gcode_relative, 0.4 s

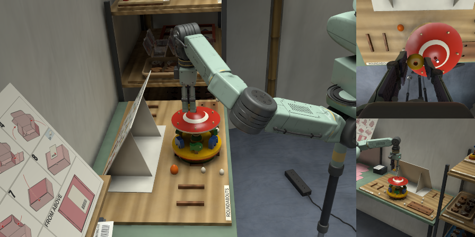R 622 -297 263, 1 0 -100, -37 -93 0, 34. Base. Camera 933 808 916, -20 -83 -53, -96 27 -6

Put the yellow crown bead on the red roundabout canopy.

G91 G1 X-29.9 Y-40.9 Z-9.1 A0.2 B0.3 C-2.7 S32.4
